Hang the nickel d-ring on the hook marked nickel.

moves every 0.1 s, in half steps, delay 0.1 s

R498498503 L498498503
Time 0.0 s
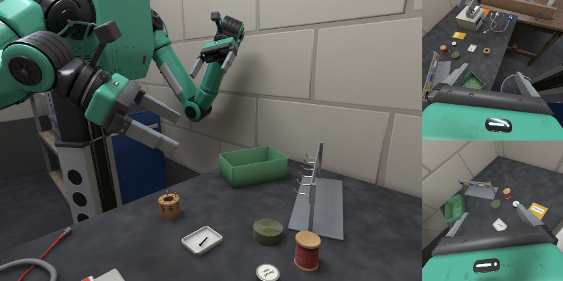C518 R484532358581556514507515401110e351524366 L496514461461561431420515559110e483555540

R498492503 L498494503
R498480503e501482498 L498482503e501482498
R499464502e501466498 L498466503e500466500
R498452503e502456497 L498452503e503454499
R498446503e503456495 L498446503e507452495
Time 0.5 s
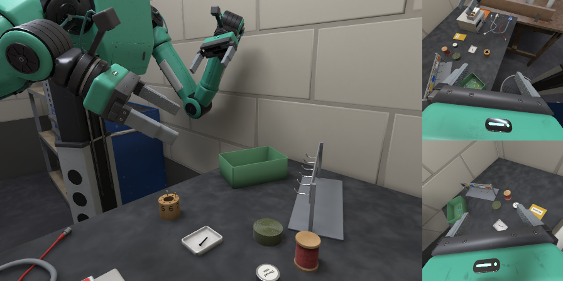C518 R484524358581556514507515401110e351518366 L496506461461562432420514559110e483549540

R498448503e503456495 L498448503e506454494
R499454502e502458497 L499456502e501458498
R498460503e500460500 L499460502e497460501
R498456503e501458498 L498458503e500458500
R498456503e501458498 L498456503e500458500
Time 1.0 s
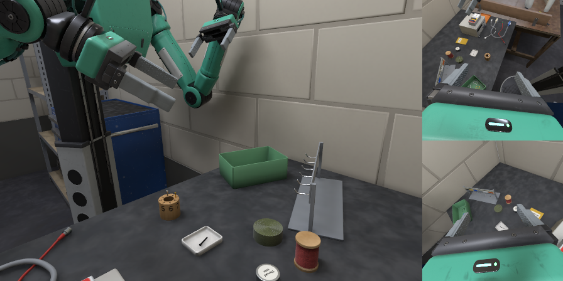C518 R484513358581556514507516401110e351507365 L496496461461562432420514559110e484538539

R498458503e501458498 L498458503e500458500
R498466503e501460503 L498466503e494462503
R499480502e501472503 L498482503e492476507
hold
hold
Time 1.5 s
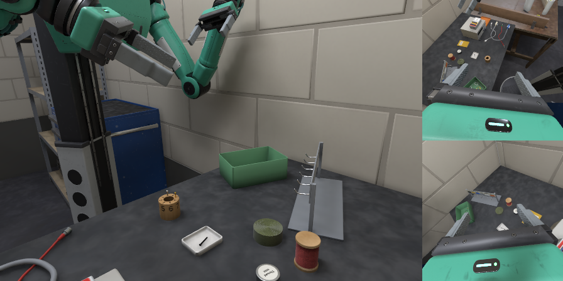C518 R484507358581556514507516401110e351499366 L496489461461561432420514559110e482530540

hold
R498496503
hold
hold
R503496506500500496500
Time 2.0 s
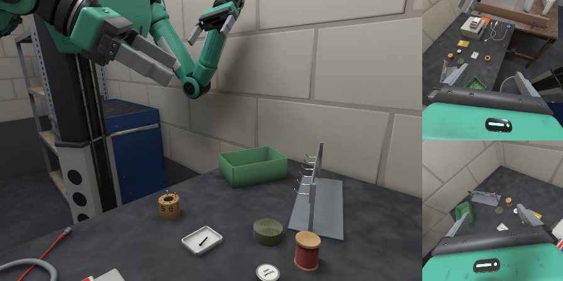C518 R484507358581556514507516401110e351499366 L496489461461562432420514559110e483530540

R512494511503498490500
R520492518506496485500e509514505
R527490522510496478500e509518508
R533488523511498472500e513526514
R539486524513500468500e517532519
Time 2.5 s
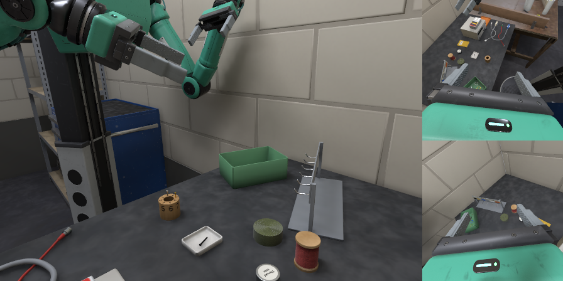C518 R490505362589542519512520403110e353503368 L496489461461562432420514559110e483530540

R545482525516504463500e522538522
R547480522518508460500e525542525
R550478517519512458500e530546528 L498498503
R551480511520518456500e535550531
R550488505521524459500e539552536
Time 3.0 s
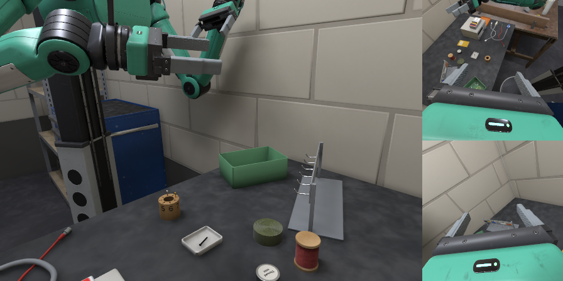C518 R504501366599504515513531406110e359514375 L496489461461562432420514559110e483530540

R549498498523532463500e545552539
R550510493527538469500e551552540
R549528495528542479500e557552541
R548548500529544489500e563550542
R549568507528544500500e568544543
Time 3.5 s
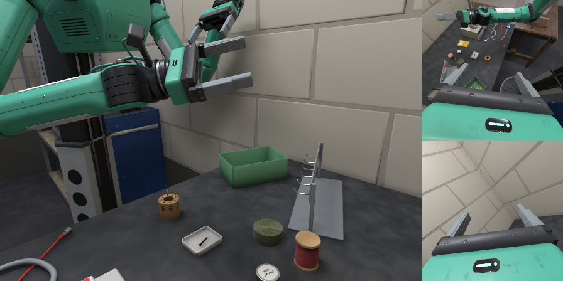C518 R519508365595482474488554417110e373528386 L496489461461562432420514559110e483530540

R548586520528542511500e570540542
R548600536528540523500e575536542
R544612557524536534500e578532541
R539616577521528544500e579526540
R534616595520520550500e579520540
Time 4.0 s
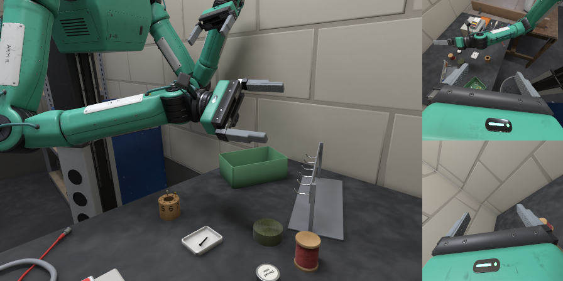C518 R531534377584511446452561437110e392537398 L496489461461562432420514559110e483530540

R524606608518512554500e577516539
R515596621514504556500e575512538
R506584625512498557500e572508536
R497570624507494557500e570504535
R489556618505490553500e564502534
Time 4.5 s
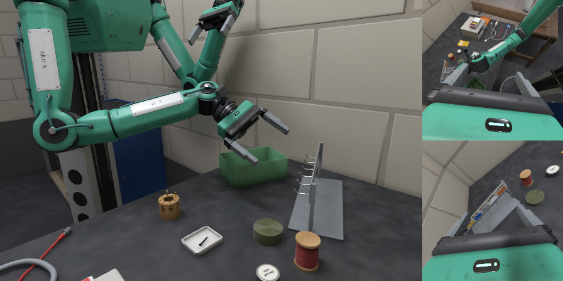C518 R534558407565554446424535445110e411540408 L496489461461562432420514559110e483530540

R485544609503486548500e557500530
R481532595502486542500e550498526
R479524582500486537500e545496523
R481516567500486532500e537496521
R483510550500490525500e531496515
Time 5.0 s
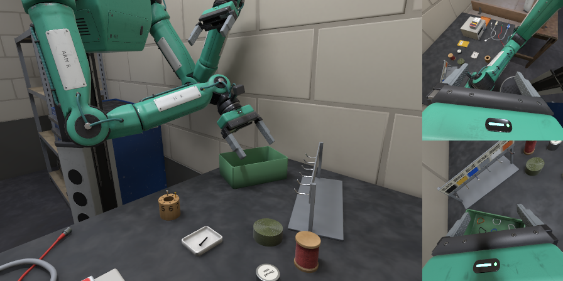C518 R530567431547575453424507435110e422540415 L496489461461561432420515559110e483530540

R487506536499492518500e521496512
R491502520500496509500e512498507
R495500509501498503500
hold
hold
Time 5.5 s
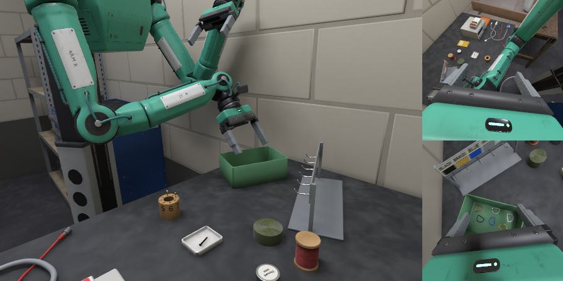C518 R528568436542579455426500432110e425540416 L496489461461561432420514559110e483530540

hold
hold
R497496501
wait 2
R497498501
hold
R497498501
R497502501503502504460
R498508503509508508460
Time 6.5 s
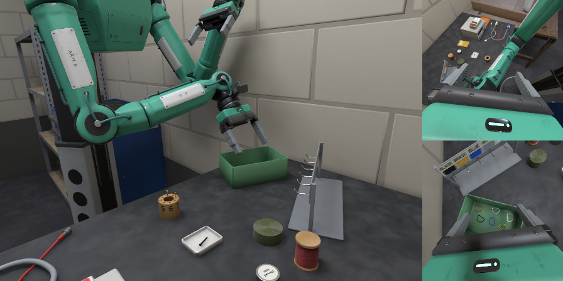C518 R528568437541579455426500433103e425540417 L496489461461561432420514559110e483530540

R500514504514514512460
R502520505521518516460
R503524504524520518500
R503526504527522517500
R502530501527522517500
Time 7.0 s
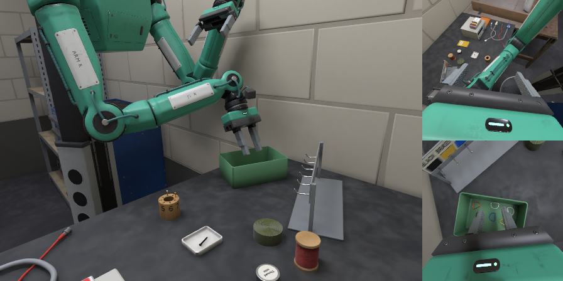C518 R529573437524590464417500444041e430539424 L496489461461561432420514559110e483530540

R501532498528520516500
R500536496527520513500
R500544491527522513500
R504548489527520513500
R504548484526518510500
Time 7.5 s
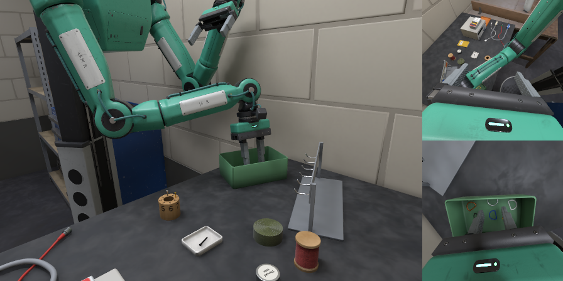C518 R530584436506599486408500461041e435538428 L496489461461561432420515559110e483530540

R502542485521514507500
R501530489
R501516494503502499500
hold
R497500498
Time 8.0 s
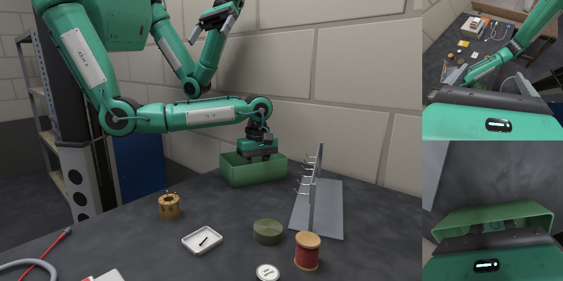C518 R531592433501600498405500469041e437537428 L496489461461561432420515559110e483530540

hold
hold
R498500499500500500483
hold
hold
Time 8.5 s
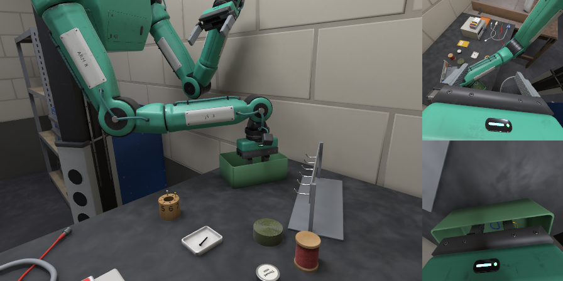C518 R531592433501600498405500469030e437537428 L496489461461561432420514559110e483530540

hold
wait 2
R497484501
R497464505496500500500e502500508
R496440511487496495500e500500509
R494422515477492492500e497500505
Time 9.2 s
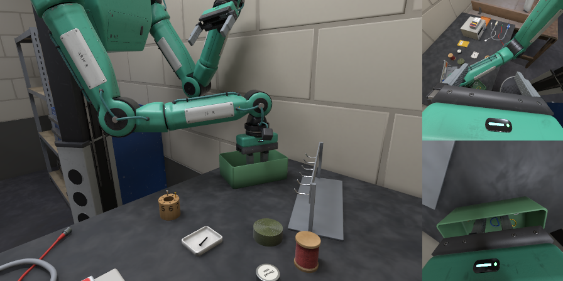C518 R531583434503600492406500467030e436537429 L496489461461561432420514559110e483530540

R492414514471490491500
R494418510469488490500
R502432497468484487500
R508448482470480488500
R515468465475478488500
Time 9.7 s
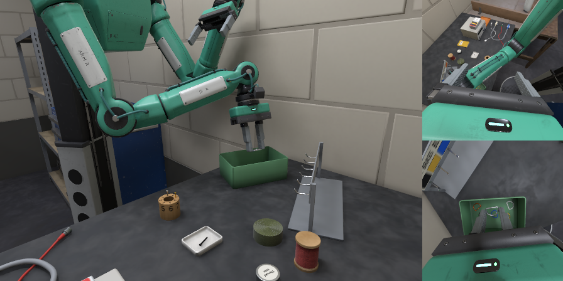C518 R531567434516594468410500456030e436537424 L496489461461561431420514559110e483530540

R521482450476476486500
R526492441478472486500
R528498438480470486500
R527500435481470485500
R529502436482472483500e478492442
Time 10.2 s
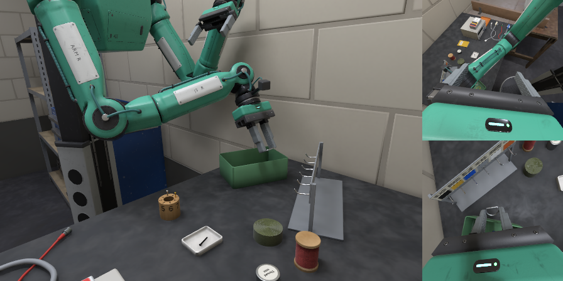C518 R538565419536583457424499435030e433535408 L496489461461561431420514559110e483530540

R528502438485472482500
R527500440485472482500
R520500452487476486500
R513500468492484489500
R506498485497492494500
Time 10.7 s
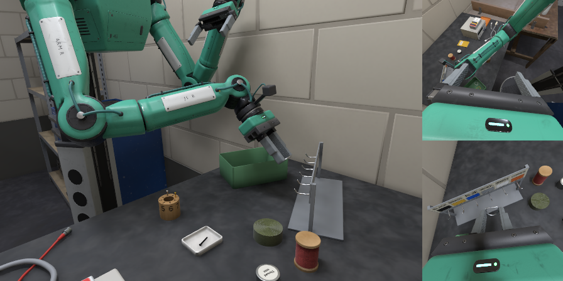C518 R545566405556571458440500420030e427533395 L496489461461562432420514559110e483530540

hold
hold
hold
hold
hold
R505506496497500496500
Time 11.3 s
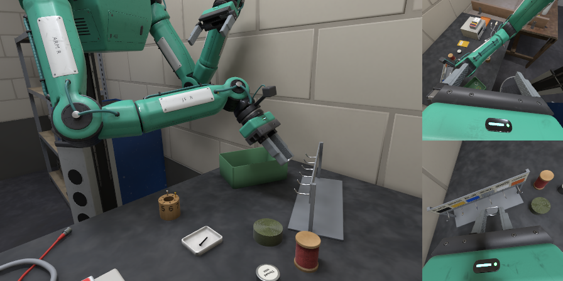C518 R545565405557571458441500419030e426532394 L496489461461561432420514559110e483530540

R512514491494500494500
R518520489493500492500
R520522488493500492500
R518522489493500492500
R514518492493500492500
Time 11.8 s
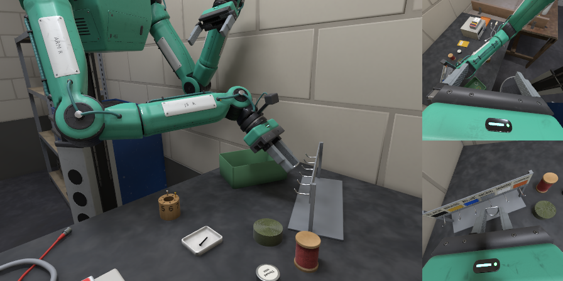C518 R549570402561565455441499420030e428532395 L496489461461561432420514559110e483530540

R510516494494500490500
R509514496494500490500
R507512495495500493500
R506510497496500495500
R503504499497500496500
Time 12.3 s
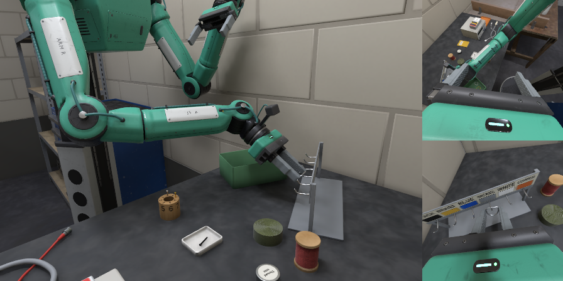C518 R553575400565558452441500420030e428533397 L496489461461562432420514559110e483530540

hold
hold
hold
R499498502500500500510
R499498502500500500508
hold
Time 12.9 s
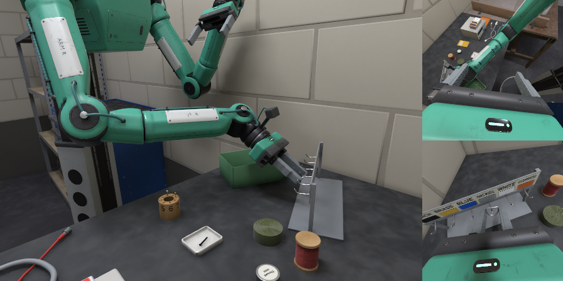C518 R553575400566557451441500420038e428533397 L496489461461561432420514559110e483530540

R497498501
R493494505
R484486512
R470472520503500504500
R457456531506500510500
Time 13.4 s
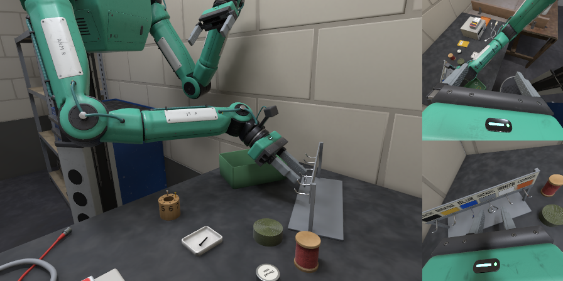C518 R551574401566558451441500420038e426533397 L496489461461561432420514559110e483530540

R452442537512500516500
R449436538516500520500
R456442533516500520500e502500501
R468458524511500518500e506502506
R482476515506500510500
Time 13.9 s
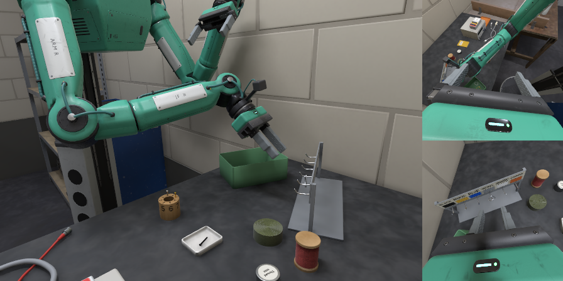C518 R539560410556572459441500419038e424534395 L496489461461561432420514559110e483530540

R492488507
hold
hold
hold
hold
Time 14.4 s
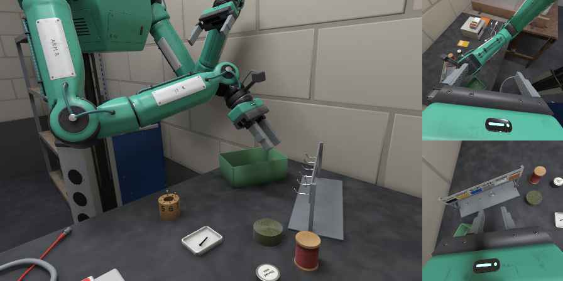C518 R538558411554574460441500419038e424534396 L496489461461561432420514559110e483530540

hold
hold
hold
hold
hold
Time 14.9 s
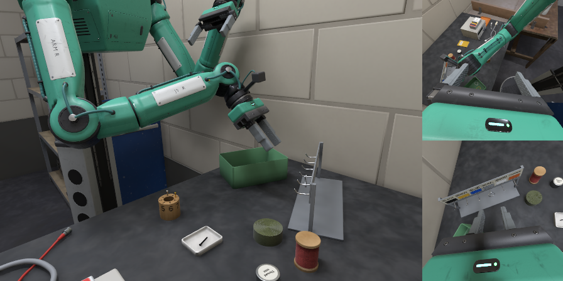C518 R538558411554574460441500419038e424534396 L496489461461561432420514559110e483530540

done
